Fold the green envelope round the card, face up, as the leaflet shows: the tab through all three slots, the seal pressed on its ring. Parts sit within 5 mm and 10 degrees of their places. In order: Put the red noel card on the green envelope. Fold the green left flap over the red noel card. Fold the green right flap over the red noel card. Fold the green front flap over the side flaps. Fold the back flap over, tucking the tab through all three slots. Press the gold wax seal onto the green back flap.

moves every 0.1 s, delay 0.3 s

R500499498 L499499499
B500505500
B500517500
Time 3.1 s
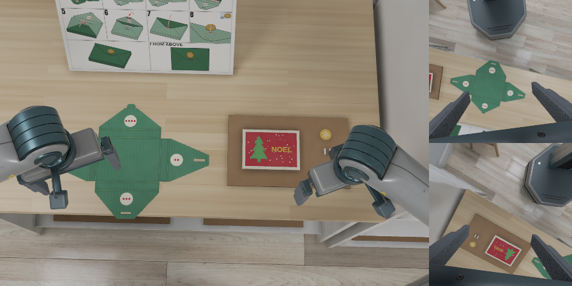C574 R561775303500600500406500466128e623745259 L440761306500600500406500466128e367709264

R497498498 B500533500
B500546500
L494499496 B500554501
B500555501
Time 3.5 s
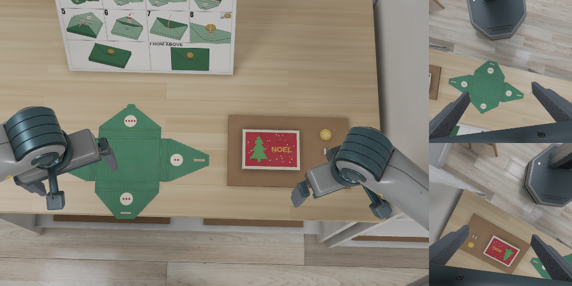C574 R558776302499600500406499466128e620745258 L437761305499600499406499466128e364709263

B500550500
B500539500
B500523500
R504501500
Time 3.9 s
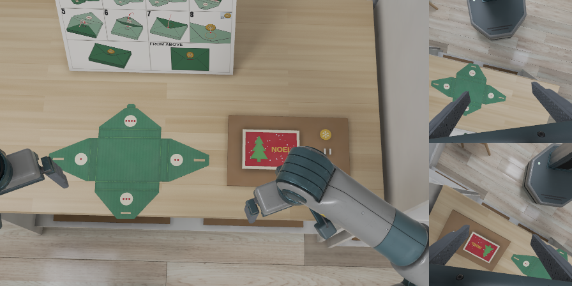C574 R534775293500600500406500466128e600746252 L413761296500600500406500465128e344709256

hold
hold
hold
hold
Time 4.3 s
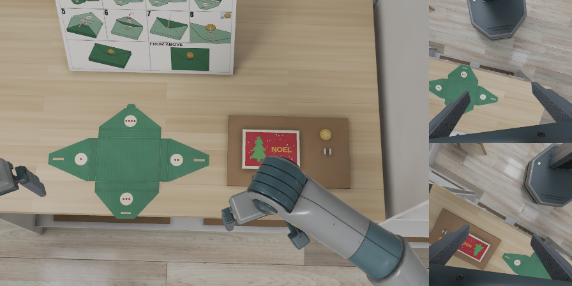C574 R527775291500600500406500466128e589745247 L406761293500600500406500466128e334709252

hold
hold
hold
R502506507500512500500 L498510508502494499484
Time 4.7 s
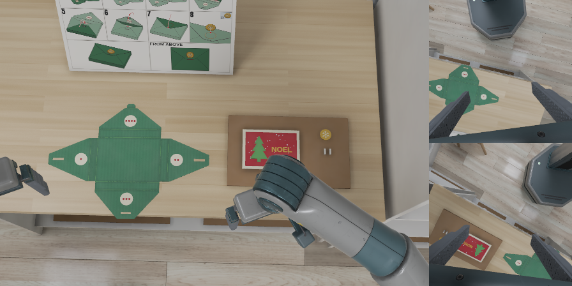C574 R528775291500600500406500466128e590745248 L407761294500600499406500466128e334709252

R503513516500524500500 L495521517505487498468
R504522526500533500500 L492535527506482496500
R506527532500535500500 L492542533507481496484
R507530535501536500500 L491547536507481496500
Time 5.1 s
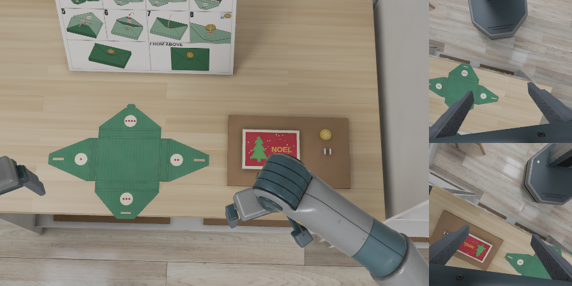C574 R528776292500600500404500472128e590745247 L407763295500600501407501462098e334709252

R508531535501536499500 L491548537508481497484
R508531535501536499500 L491549536507481497500
R507531535501535499500 L491549535507480496484
R507532535501535500500e491520515 L491549535508480496500e499528507
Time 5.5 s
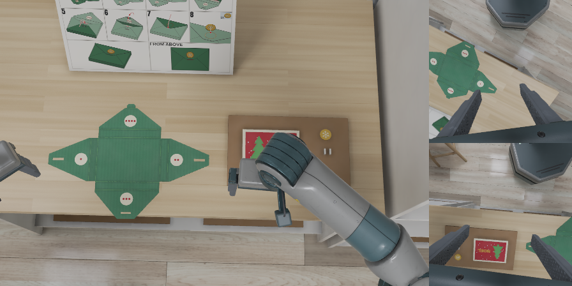C574 R530786304499600499401500514128e589749250 L404778307504600509419508442066e331718254

R507533534501535500500e491517514 L491550534508481496484
R507533534501536500500 L491550533508481497500
R507533533501536499500 L491551531508481497484
R507534533501536499500 L492553529508481496500
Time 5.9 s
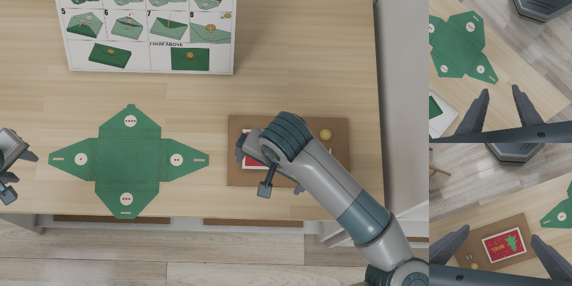C574 R533797316500600499416500554128e586757256 L401795320504598517435516426034e330728257

R506536531501535499500 L492553526508481496484
R506537529501535499500 L494547519508481496500
R505538525501535499500 L496537512507482497500
R504534518501536500500 L499522505505487498500
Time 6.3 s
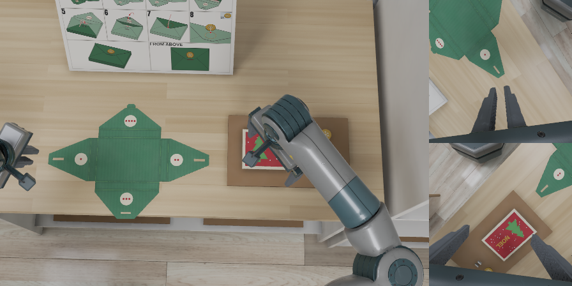C574 R535810328500600499447501585128e582764260 L398814331503596527454525415001e330739259

R502528511501534500500
R501517505501524500500
hold
L499499499
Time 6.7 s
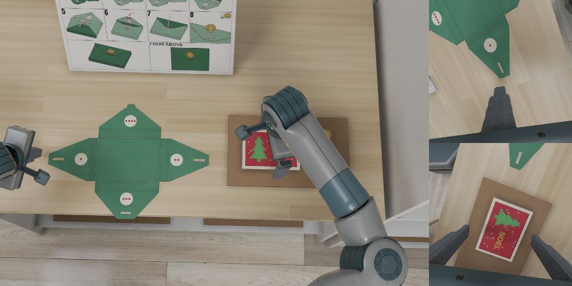C574 R537823337500600499487501599128e578772264 L397826336500594533472532409000e331748260

hold
hold
hold
hold
R499498498 L499498498
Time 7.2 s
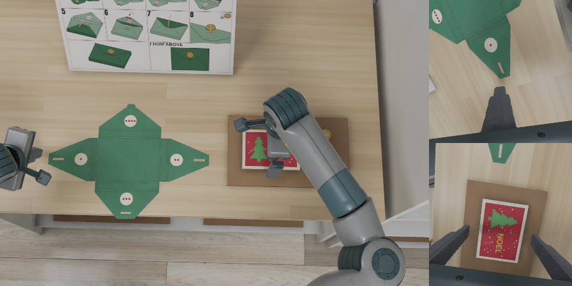C574 R537826338500600499503501600128e578774264 L397826336500594534473533409000e331748260

R499497498
L498498498
R499498498
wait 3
R501507500500500499494
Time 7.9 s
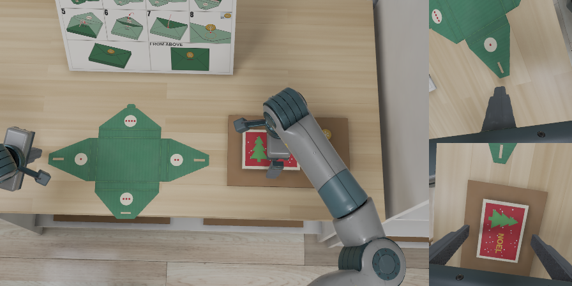C574 R537826338500600500503500600128e578773264 L396826335500594534473533409000e331748260

R502514501500500499490
R502517500
R501514500
hold
R500502499
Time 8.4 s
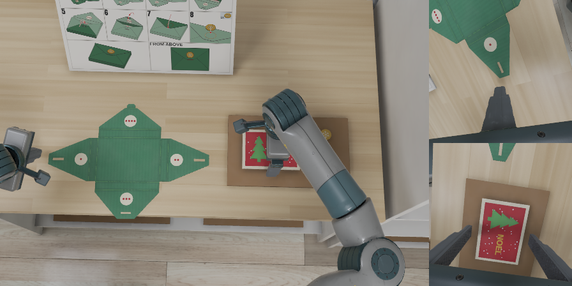C574 R537828338500600499503501600118e577774264 L396826335500594534473533409000e331748260

hold
R500499499501500500496
hold
hold
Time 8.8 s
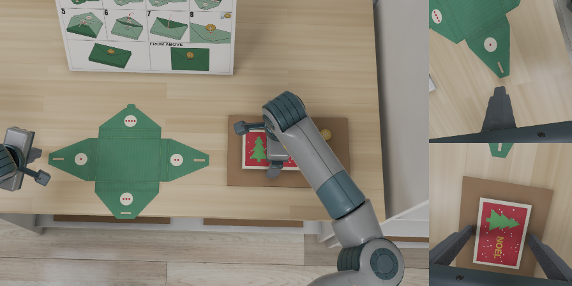C574 R538832338500600499503501600118e577775264 L396826335500594534473533409000e331748260

hold
R499498498500500500476
hold
hold
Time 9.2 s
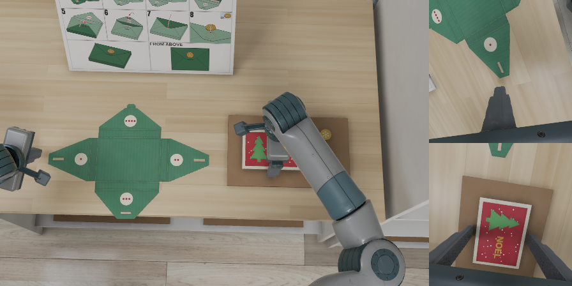C574 R538832338500600500503500600114e578775264 L396826335500594534473533409000e331748260

hold
R500498499
R500493499
R498487499
R489481498
R476478498
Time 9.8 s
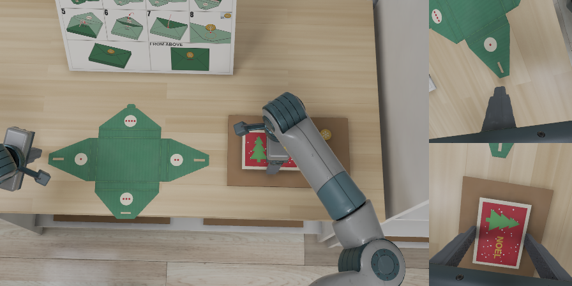C574 R538832338500600500503500600099e578775264 L396826335500594534473533409000e331748260

R460480497e484504520
R447484496e480500526
R439489495e477499529
R436493495e474500530
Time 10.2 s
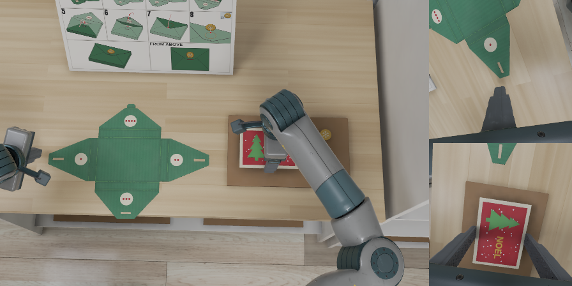C574 R535827338500600500503500600099e577775265 L397826335500594534473533409000e331748260

R435496495e471501531
R435498495e469498532
R436500495e468498531
R436501495500499501500e466496531
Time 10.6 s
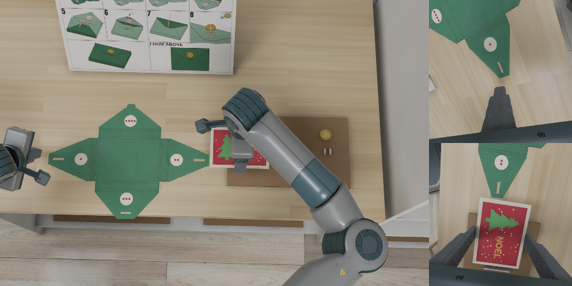C574 R516823337501600500503500600099e569775274 L396826335500594534473533409000e331748260

R436502495e462499531
R436503495e459498531
R436505495e457501529
R436506496e454505527
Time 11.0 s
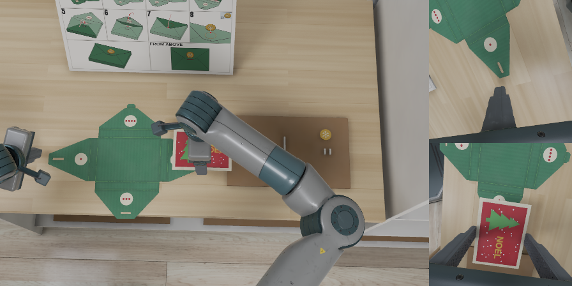C574 R493823336501600500503500600099e559774285 L396826335500594534473533409000e331748260

R436509496e452508525
R439512495e453504523
R449514496e461501518
R462515496
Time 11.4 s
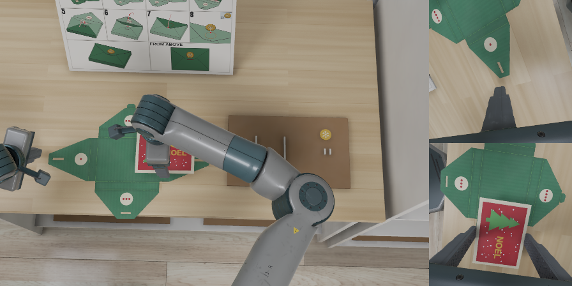C574 R471825334501600500502500600099e544774295 L396826335500594534473533409000e331748260

R478511498
hold
hold
hold
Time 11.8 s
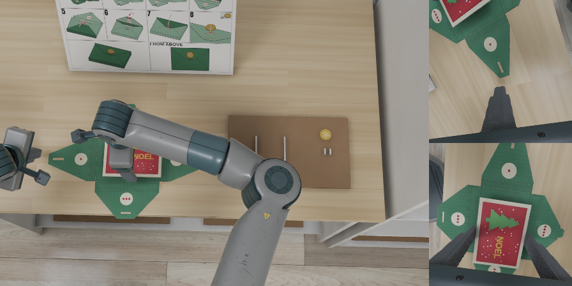C574 R453830333501600500502500600099e530775302 L396826335500594534473533409000e331748260

hold
R500503499500499500500
R500507499
R500509499500499500500
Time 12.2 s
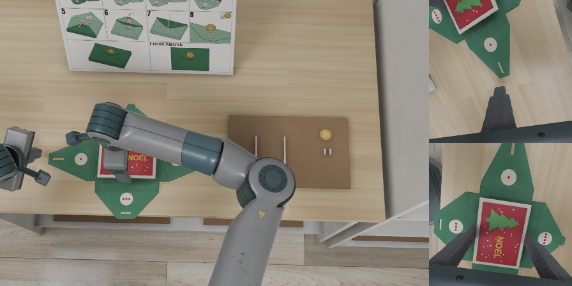C574 R450832333500600500502500600099e529776302 L397826335500594534473533409000e331748260

R500507499
hold
R500501499501500500511
hold
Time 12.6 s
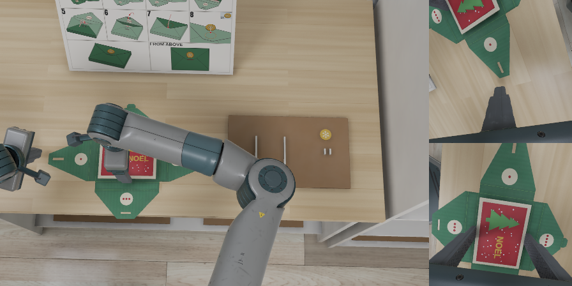C574 R450834333500600499501501600099e529777302 L396826335500594534473533409000e331748260

hold
hold
R499498499500500501508
R499495499500500506500
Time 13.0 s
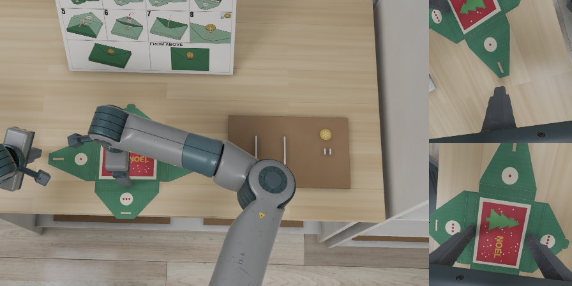C574 R450835333500600500501500600110e529777302 L396826335500594534473533409000e331748260

R500491499500500513504
R506489499500500518500
R510489498500500520500
R514492498500500520500
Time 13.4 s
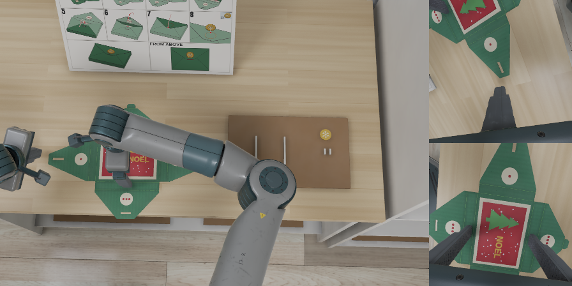C574 R450835333498600500501500600118e530777301 L396826335500594534473533409000e331748260

R515494498500500520500
R516497499500500519500 L500503499
R516499499501500519500 L501507499500499499500
R512501499501500520500 L501512500
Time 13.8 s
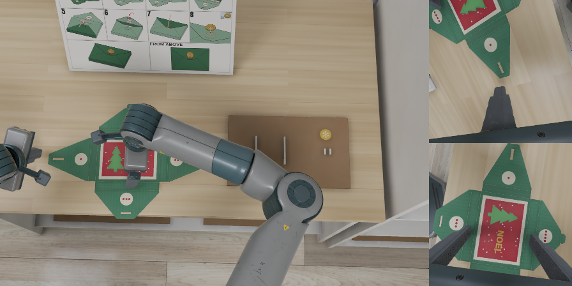C574 R453832333476597500501500600122e544778294 L397826335500594534473533410000e331748260

R508503499500501519500 L501514500
R504508499500501514500 L501513500501499500500
R501512499 L501511500
R500510499 L500507500500499499500
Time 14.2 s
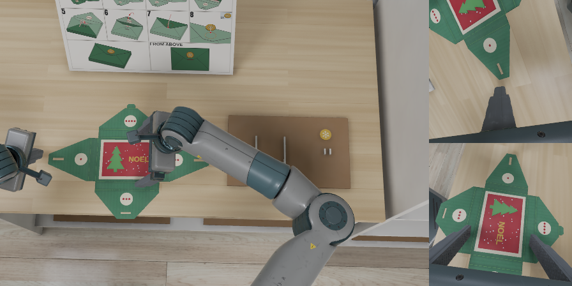C574 R459831333455589500500500600122e558779284 L397828335500594534474533409000e331750260

L499503500500499499500
hold
hold
hold
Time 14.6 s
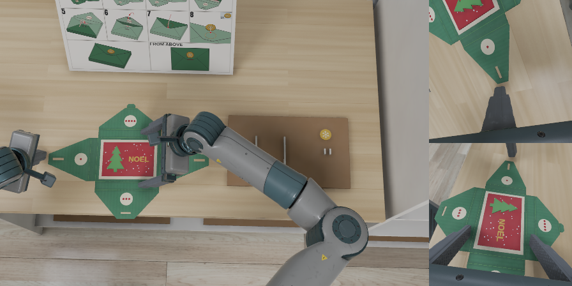C574 R460833333443582501501500600121e563780278 L398832336500594534475533409000e332752260

hold
L500503499
L501506499
L504506499
L506503500
L506500500
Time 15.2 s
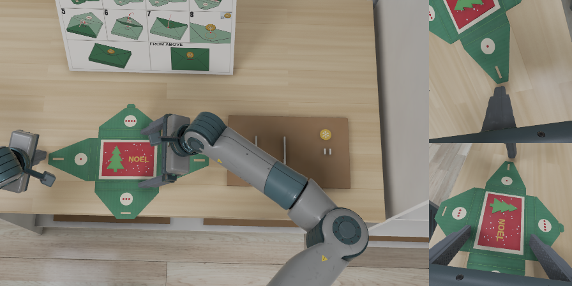C574 R460833333443582501501500600121e564781278 L397833336501594534475533409000e332753260

L504499500
L502496499
L501493499
L498493499
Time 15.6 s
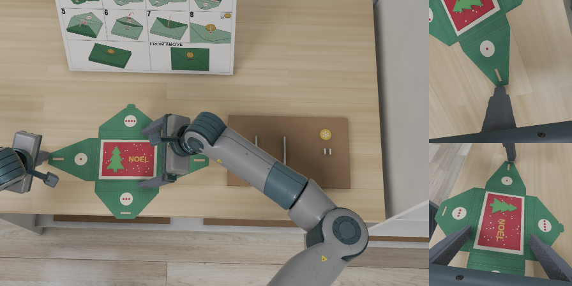C574 R460833333443582501501500600121e564781278 L399835336500594534476533409000e333754261

L496496499500499500500
L494502499500493497500
L495506499499486495500
L499507498496481493500
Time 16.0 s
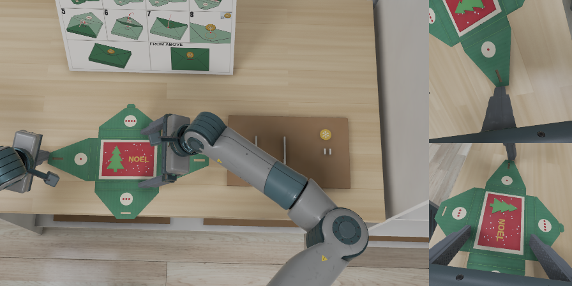C574 R460833333443582501501500600121e564781278 L399833336500594534475533409000e333753261

L503503498492481494500
L505496498486487497500
L504488499481494499500
L507478499478500498500
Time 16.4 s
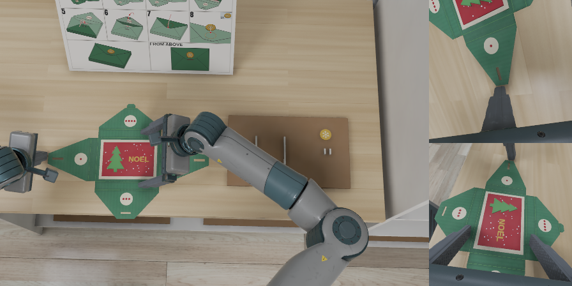C574 R460833333443582501501500600121e564781278 L398835336500594533489533406000e333755261

L512470499479503496500
L519467498485503491500
L525466498492502488500
L532470498498501485500
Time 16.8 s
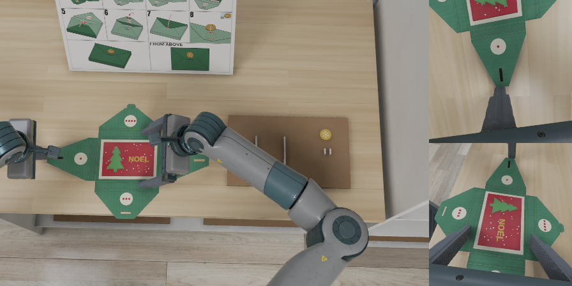C574 R460833333443582501501500600122e564781278 L398832335500599513501513401000e341754264

L532474499500501486500
L523483499500500490500
hold
L503497499500500498500
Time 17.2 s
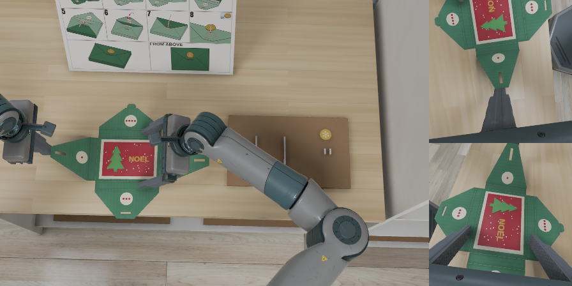C574 R460833333443582501502500600122e564781278 L406820335512599499499500400000e348751267

hold
hold
hold
L518498500501502498500
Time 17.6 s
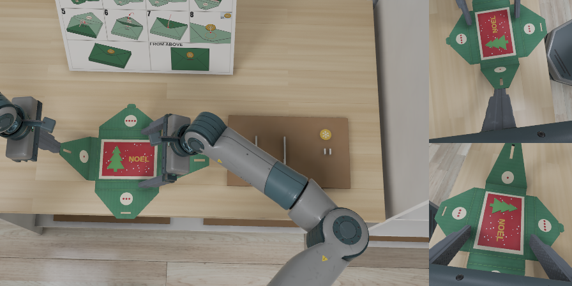C574 R460833333443582501502500600122e564781278 L412816335520598499499500400000e348751267

L536497501501504497500
L545504500501504499500
L540514499500502504500
L527528495500499511500
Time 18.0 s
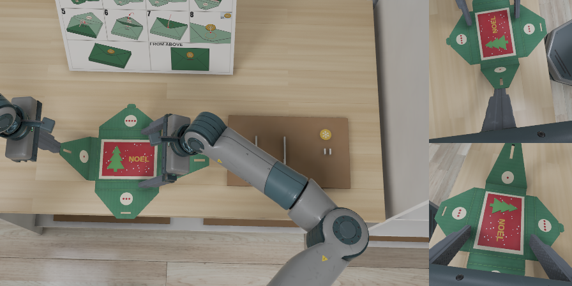C574 R460833333443582501502500600122e564781278 L413816335521598500498500400000e348751267

L513537493500496515500
L490536494501497516500
L472530496501498514500
L475524499
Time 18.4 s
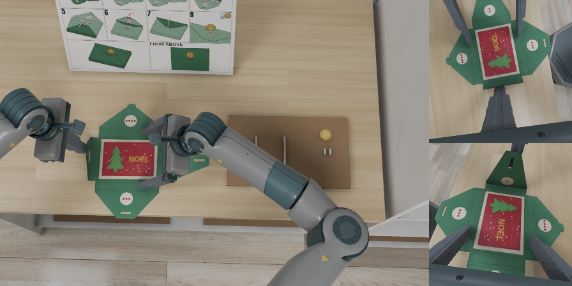C574 R460833333443582501502500600122e564781278 L427820335518598499495500400000e361752270

L491522499
L503520499
L510514499
L509501499500500501500
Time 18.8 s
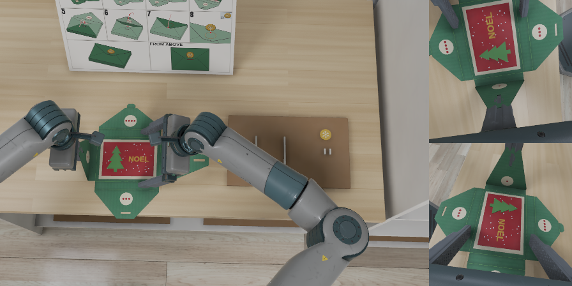C574 R460833333443582501502500600122e563781278 L422831334502600500498500400000e365754270

L507495498
L506493499
L507492499
L509492499
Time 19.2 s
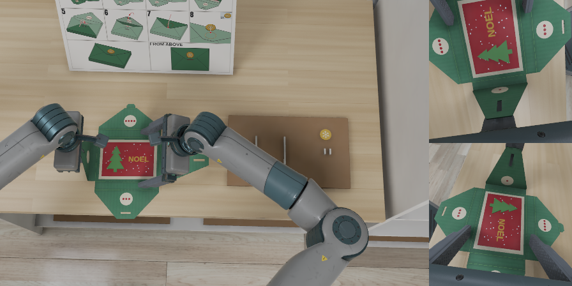C574 R460833333443582501501500600122e563781278 L423835334500600500499500400000e368757270

L511493499
L513495499
L512495499
L506489499500500496500
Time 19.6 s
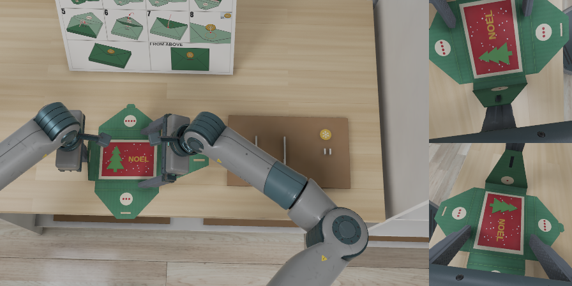C574 R460833333443582501501500600122e564781278 L424833334499600500499500400000e369756271

L500481499500500491500
L504473496500500486500
L514471491500500482500
L530479485500500480500
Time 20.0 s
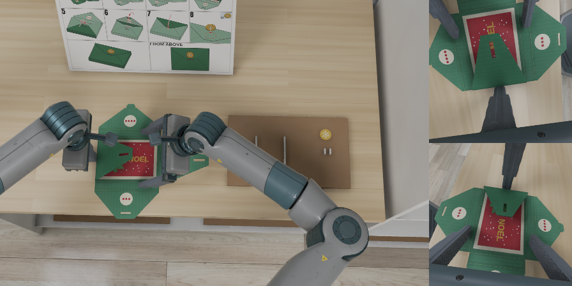C574 R460833333443582501501500600122e564781278 L429832333500600500498500400000e371755271

L539491481499500480500
L535504483499500481500
L526510487499500482500
L517514491500500483500
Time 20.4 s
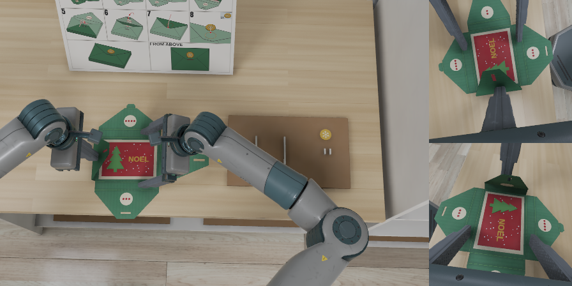C574 R460833333443582501501500600122e564781278 L433823331519598500498500400000e361754270

L514515492500500483500
L509515494500500482500
R500506499 L503515497499500482500
R500499499 L498514499500500487500
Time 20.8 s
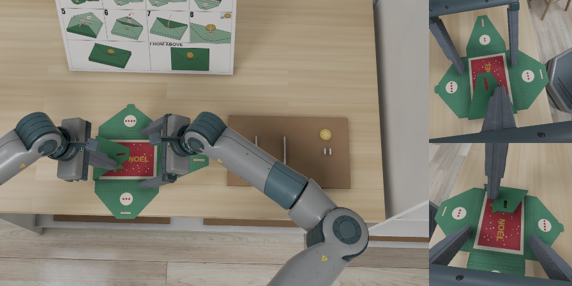C574 R460833333443582501501500600122e564781278 L443825326540592499499500400000e355763268

R501492499501500497488 L496512499500500493500
R509488499504499493500 L497508499
R520486499507498488465
R533491500510497484500
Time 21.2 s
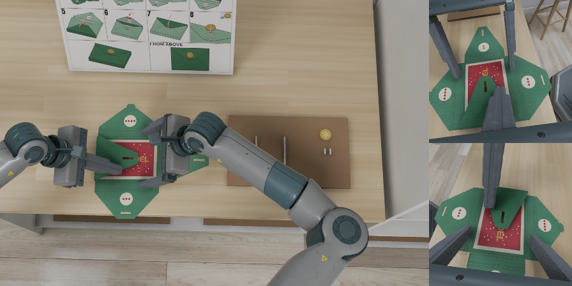C574 R460833333443582501501500600122e563781278 L445831325557582499499500400000e349775264

R542495501510497482467
R547498501511496482500
R549499501511496482467
R549501500511496482500
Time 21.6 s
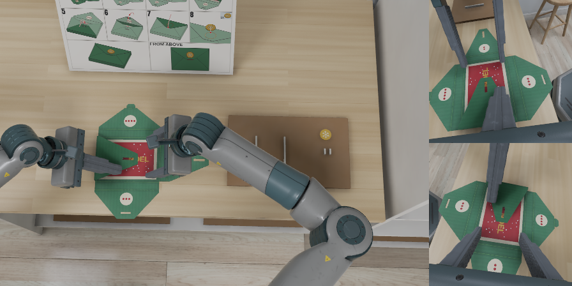C574 R466830333453588506499493600078e565777278 L445831325560580499498500400000e347777263

R549502501511497482483
R549503501510497482500
R548504501510497482500
R541506501511497482500
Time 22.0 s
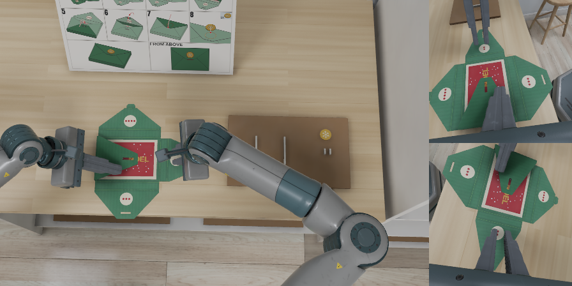C574 R482830334472595517492480598015e571771274 L445831325560580499498500400000e347777263

R533506501510497483500
R519504501507498488500
R509501500
hold
